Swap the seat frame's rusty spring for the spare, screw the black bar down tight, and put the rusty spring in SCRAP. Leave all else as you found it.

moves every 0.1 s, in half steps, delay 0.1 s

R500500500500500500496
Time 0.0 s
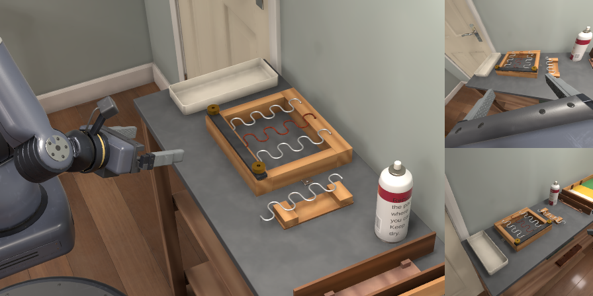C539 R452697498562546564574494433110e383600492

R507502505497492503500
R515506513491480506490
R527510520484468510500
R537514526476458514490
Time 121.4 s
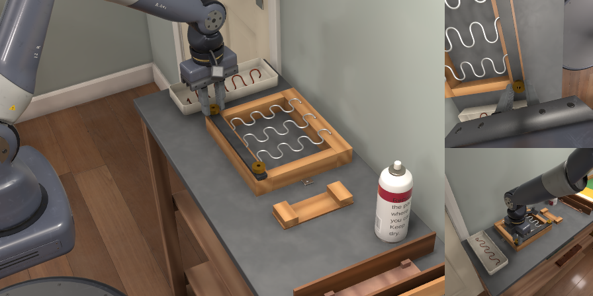C539 R473731565500600500406500466025e420616530

R499498496500614502500
R499498496500614502500
R499498496500614502500
R499498496500616502500
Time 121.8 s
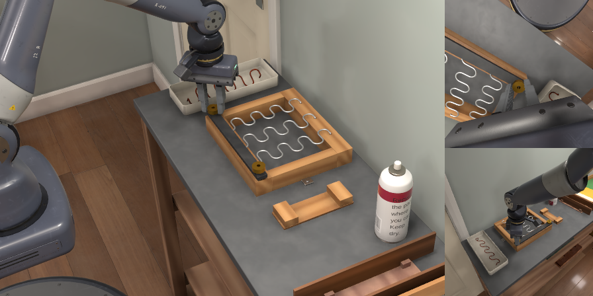C539 R473731565501600500413500549025e420616530

R499498496500616502500
R499498496501614504500
R499498496501614504500
R500498498502616502500
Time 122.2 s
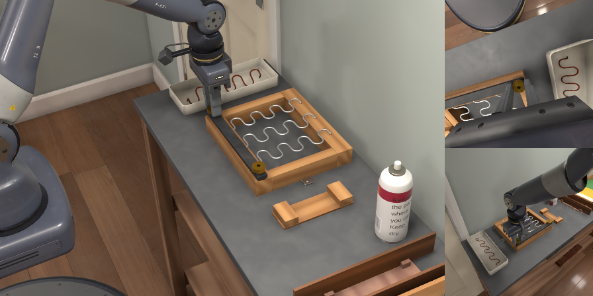C539 R473731565500600500470500595025e420616530

R500498498502616500500
R500498498500614500500
R500498498500614500500
R500498498502614500500
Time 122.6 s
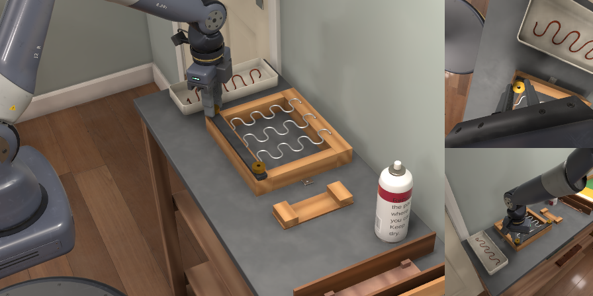C539 R473731565500600500562500578025e420617530

R500498498502614502500
R500498498500614502500
R500498498500612500500
R500498498500604500500
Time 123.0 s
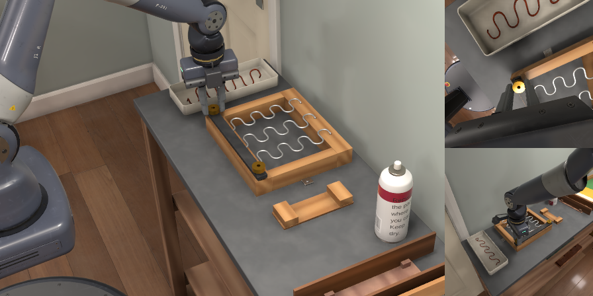C539 R473731565500600500600500505025e420616530

R500498498500590500500
R500498498500570500500
R500498498500552502500
R500498498500538502500
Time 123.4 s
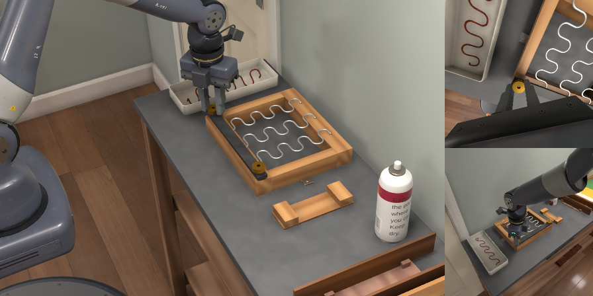C539 R473731565500600500587500450025e420616530

R500498498500528500500
R500498498500518500500
hold
hold
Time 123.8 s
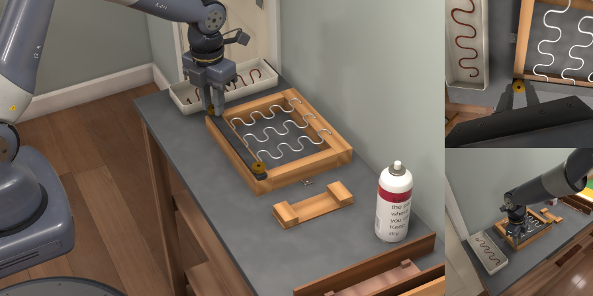C539 R473731565500600500575500433025e420617530

R500498498502502500510
hold
R500498498500502500500
hold
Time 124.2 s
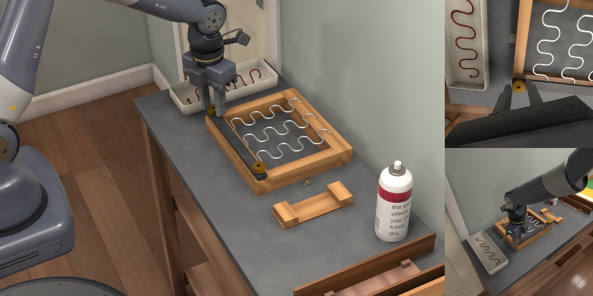C539 R473731565500600500574500433035e420616530

hold
R498484500506500499500
R498464500512500499503
R500452502526500496500
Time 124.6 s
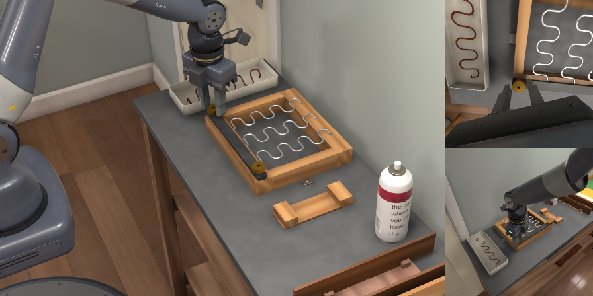C539 R473729566501600503574502433036e418614528

R499450504540500495503
R493450497546500494500
R487450487546500494503
R483448477548500493500
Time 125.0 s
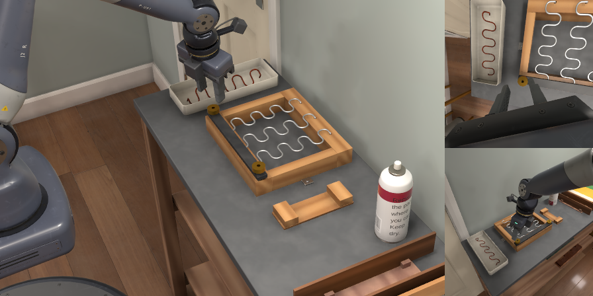C539 R472719566504595531574518435044e410608517

R480450474548500493503
R480452474548500495500
R480454474548500495500
R483458477544500494500
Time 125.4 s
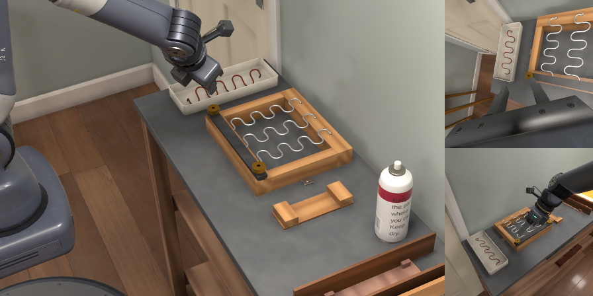C539 R468709561508580559575534443047e405604509

R485462481537500494503
R489474486526500496500
R494484491516498496500
R497492497508498498500
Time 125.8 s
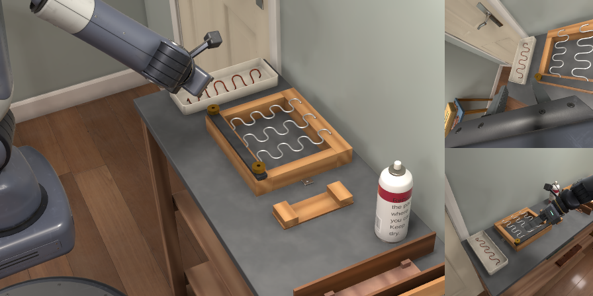C539 R465701557511560579576546455050e402603503

hold
hold
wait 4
R498500500
hold
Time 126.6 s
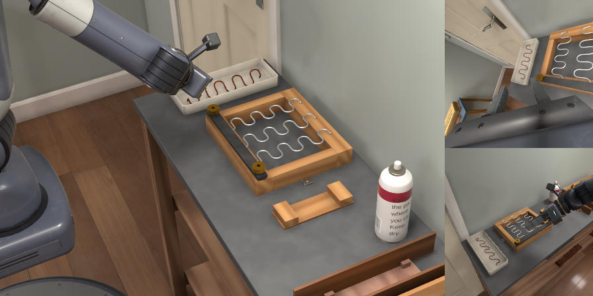C539 R465701556511558581577546456050e403603503

hold
hold
hold
hold
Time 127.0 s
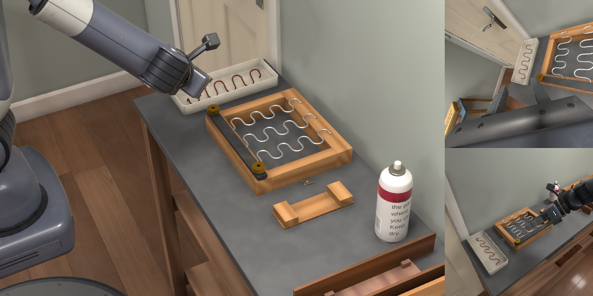C539 R464701557511558581577546456050e403603503

hold
hold
hold
hold
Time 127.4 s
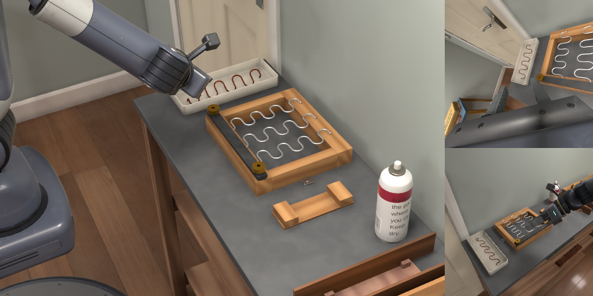C539 R464701557511558581577546456050e403603503

done
